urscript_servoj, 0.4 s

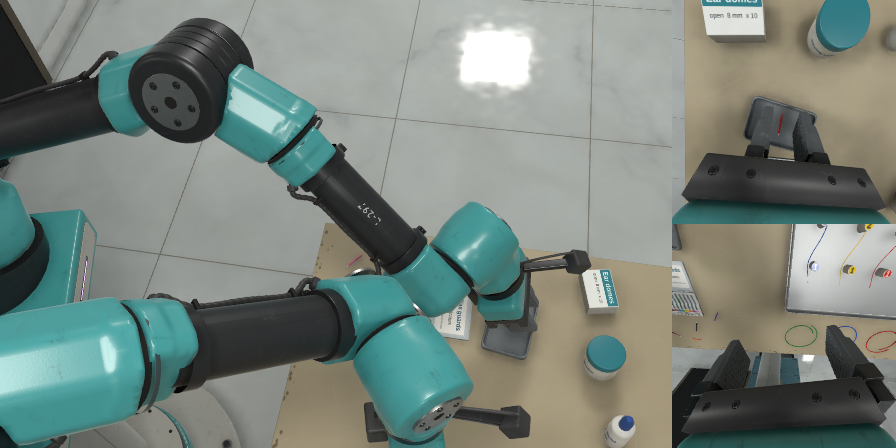R joints -9 34 99 -25 53 25, 638 -236 185, 0 0 -100, 0 -100 0, 94. L joints -20 66 74 -45 29 39, 819 -35 49, 41 -11 -91, -26 -97 0, 27. Camera 600 -463 992, -3 54 -84, 99 -7 -8
servoj([-0.1545, 0.5951, 1.7277, -0.4386, 0.9235, 0.4400]) # right
rq_move(0) # right
servoj([-0.3559, 1.1442, 1.2917, -0.7826, 0.5018, 0.6798]) # left
rq_move(181) # left

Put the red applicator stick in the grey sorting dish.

servoj([-0.3889, 1.0100, 1.4084, -0.7612, 0.5316, 0.6853]) # left
rq_move(119) # left
